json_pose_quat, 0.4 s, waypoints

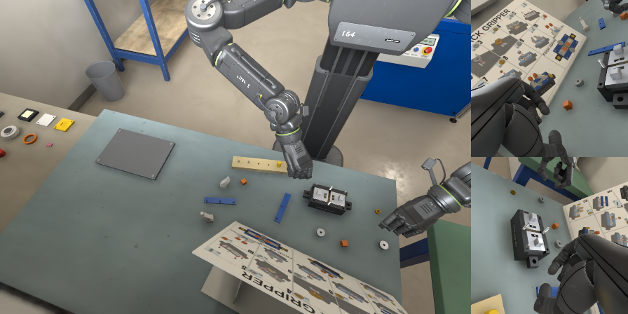R 483 -108 79, 0 -1 -100, 67 75 0, 7, tips 15 26 90, 15 53 92, 6 36 62, -8 33 55, -18 33 50. L 564 131 80, 12 -18 -97, -68 70 -22, 13, tips 14 -21 91, 14 -58 91, 5 -37 63, -8 -34 55, -18 -33 50. Base. Camera 855 -162 677, -52 -17 -84, -30 95 -1
{"right": {"position": [0.483, -0.108, 0.079], "rotation": [0.003, 0.356, 0.935, -0.003], "gripper": 0.007, "thumb": [0.015, 0.026, 0.090], "index": [0.015, 0.053, 0.092], "middle": [0.006, 0.036, 0.062], "ring": [-0.008, 0.033, 0.055], "little": [-0.018, 0.033, 0.050]}, "left": {"position": [0.564, 0.131, 0.080], "rotation": [0.023, -0.375, 0.920, -0.109], "gripper": 0.013, "thumb": [0.014, -0.021, 0.091], "index": [0.014, -0.058, 0.091], "middle": [0.005, -0.037, 0.063], "ring": [-0.008, -0.034, 0.055], "little": [-0.018, -0.033, 0.050]}, "base": [0.000, 0.000, 0.000]}

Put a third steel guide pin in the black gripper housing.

{"right": {"position": [0.472, -0.279, 0.052], "rotation": [-0.001, 0.206, 0.978, -0.001], "thumb": [0.015, 0.026, 0.091], "index": [0.014, 0.053, 0.092]}, "left": {"thumb": [0.014, -0.021, 0.090], "index": [0.014, -0.057, 0.091], "little": [-0.017, -0.032, 0.050]}}
